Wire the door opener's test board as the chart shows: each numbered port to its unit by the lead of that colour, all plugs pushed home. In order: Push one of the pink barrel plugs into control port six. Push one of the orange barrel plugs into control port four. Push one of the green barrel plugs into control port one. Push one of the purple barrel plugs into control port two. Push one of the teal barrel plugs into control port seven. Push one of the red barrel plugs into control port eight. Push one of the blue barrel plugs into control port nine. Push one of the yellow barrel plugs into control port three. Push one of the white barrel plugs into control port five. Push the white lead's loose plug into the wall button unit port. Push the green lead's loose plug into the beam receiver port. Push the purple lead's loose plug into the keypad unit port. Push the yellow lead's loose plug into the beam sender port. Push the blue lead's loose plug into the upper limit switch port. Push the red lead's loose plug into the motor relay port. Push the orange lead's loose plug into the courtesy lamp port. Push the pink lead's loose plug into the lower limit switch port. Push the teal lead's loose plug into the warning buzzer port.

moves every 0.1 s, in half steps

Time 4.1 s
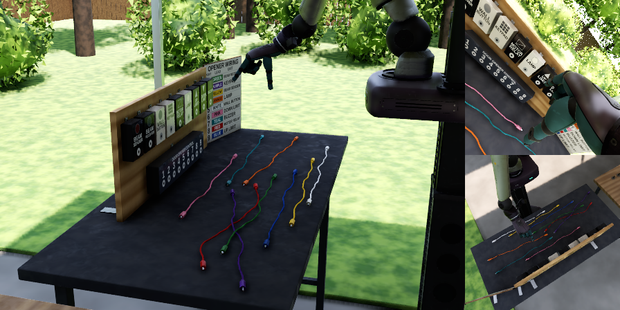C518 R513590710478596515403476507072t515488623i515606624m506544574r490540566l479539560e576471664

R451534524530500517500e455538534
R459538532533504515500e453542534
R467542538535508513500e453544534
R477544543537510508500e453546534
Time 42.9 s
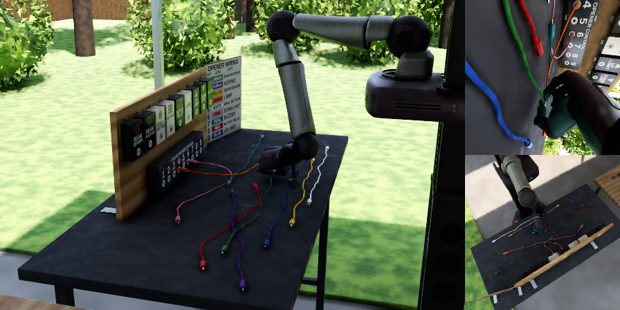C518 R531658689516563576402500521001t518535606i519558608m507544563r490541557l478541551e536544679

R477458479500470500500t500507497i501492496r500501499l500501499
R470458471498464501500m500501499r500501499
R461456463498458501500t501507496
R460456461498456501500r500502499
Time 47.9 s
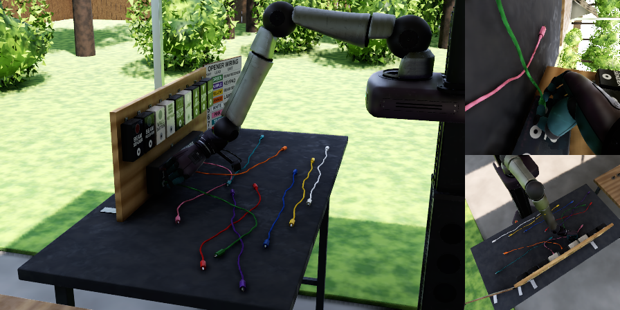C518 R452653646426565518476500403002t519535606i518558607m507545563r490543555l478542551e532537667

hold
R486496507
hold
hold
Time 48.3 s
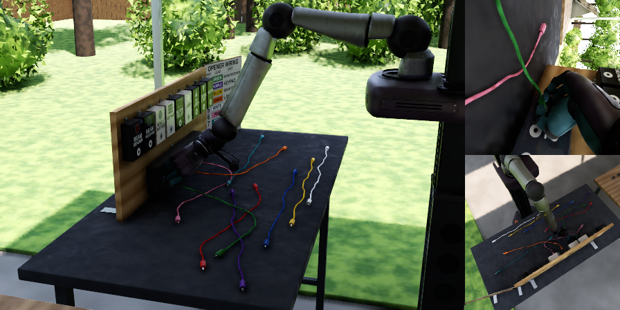C518 R450653646426565518476500403002t520535606i518558607m507545563r490543555l478542551e532538667

hold
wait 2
R499496503t499514493i503487493
R501498502t500505498i501495498
R503498501t500499500i500501500
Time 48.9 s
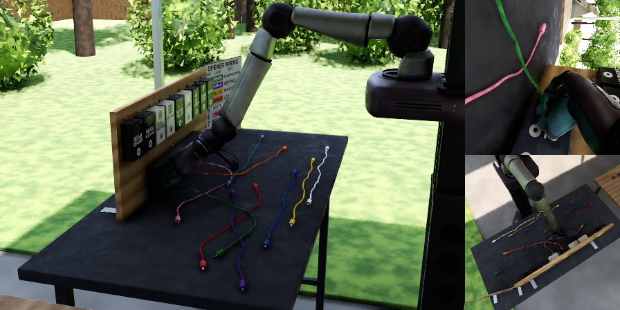C518 R450653646426565518476500403002t520535606i518558607m507545563r490543555l478542551e532538667

R504498500t500497500i500503500
Rt500495502i499504500
R504496500
R512482498t500499500i500502500m500499503r500499502l500499501
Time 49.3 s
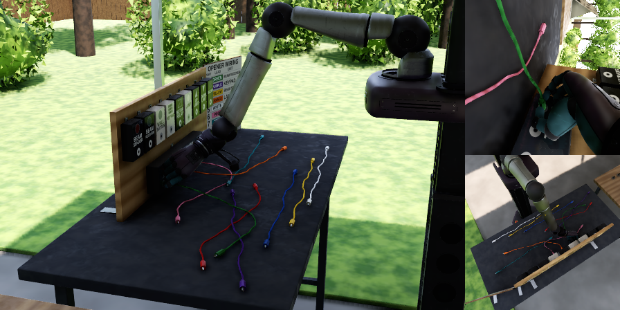C518 R450653646426565518476500403008t520530608i518561607m507545563r490543555l478542551e532537667

R522466496t499500499i500502500m500499506r500496504l501498505e507464508
R540454494500506500500t498500499r500499505l500499504
R553452493500516500500m500500506r500499503l501498504
R561460497498528501500m500499505r500501504l500499504
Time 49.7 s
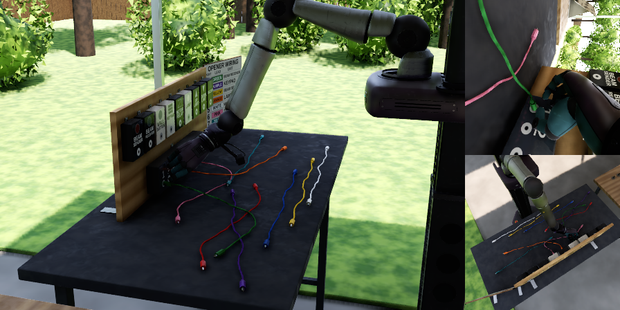C518 R456646645427565521473500404009t518530607i518563607m507544569r490541560l478540555e534529668

R558474502500538500500m499499505r500500504l501499504
R558484508500546500500l500500503
R557490511503548501500m500500501r500500502
R560494512503548501500
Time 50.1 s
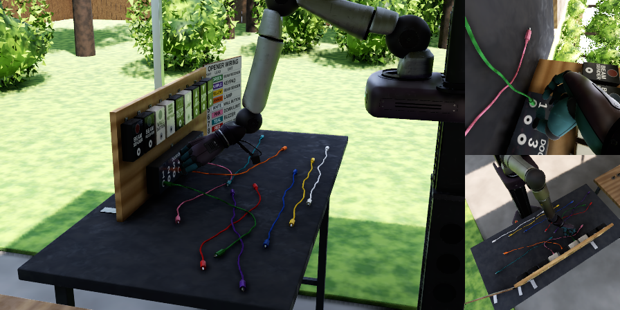C518 R466643646434565538450499413008t518530607i518564607m506543574r490541564l479539559e534522661

R561496514503548501500r500499501
R562498513501550502500r500499501
R562498513503550501500
R562498513503548501500
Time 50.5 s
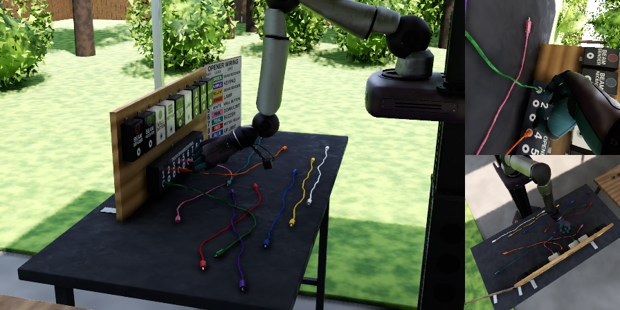C518 R477642649447564555427499432008t518530607i518564607m506543574r490540566l478539559e533520652

R562498513503548501500
R562500513503548501500
R561500514502550499500e497508474
R559502514502550499500
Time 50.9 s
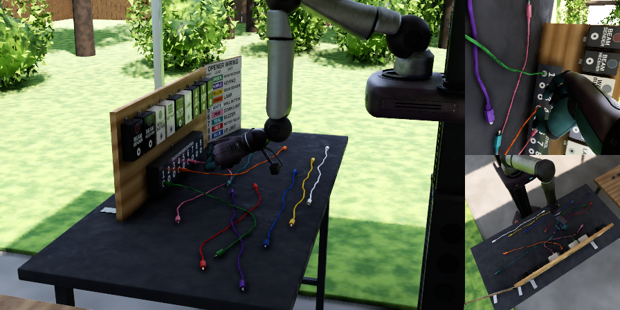C518 R488642652465563569411500455008t518530607i518564607m506543574r490540566l478539559e533520645

R558508513500548500500
R549530512503546501500
R538552509503544501500
R521564505503538501500
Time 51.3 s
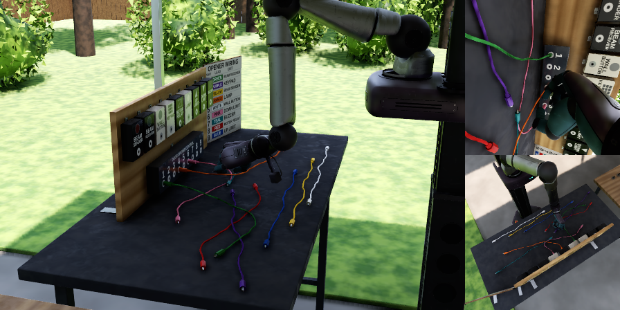C518 R497647654486563576402500482008t518530607i518564607m506543574r490540566l478539559e531526642

R510560503500528500500
R505540502500516500500
R503518501
hold
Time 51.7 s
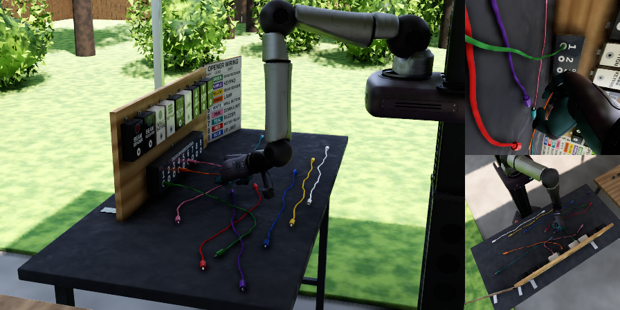C518 R499655654496563578400500495008t518530607i518564607m506543574r490540566l478539559e529535640

hold
R500512500t499498500i499502501
R500526500
R501534502i500502500
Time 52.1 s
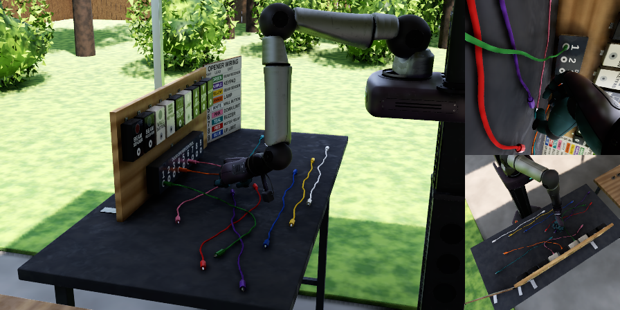C518 R498658654496563578400500495011t517529607i517565608m506543574r490540566l478539559e529536640

R501532502498502501500
R501528502
R503524501
R503516501
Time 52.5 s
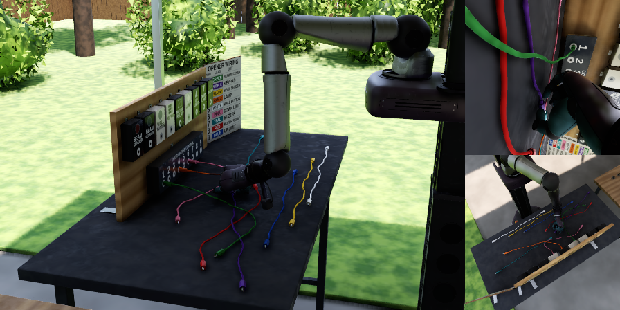C518 R498663654497563577400500496011t517528607i518566608m506543574r490540566l478539559e529542639

hold
Rt501500500
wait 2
Rt501505500i500496500
hold
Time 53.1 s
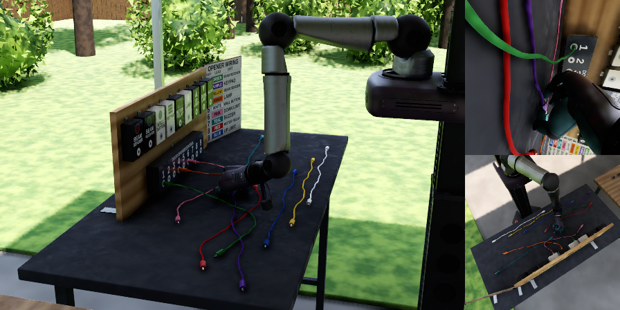C518 R498663654496563577400500496010t516529606i518565607m506543574r490540566l478539559e529542639

Ri500496500
Ri501495500
hold
Rt501497500i501495500
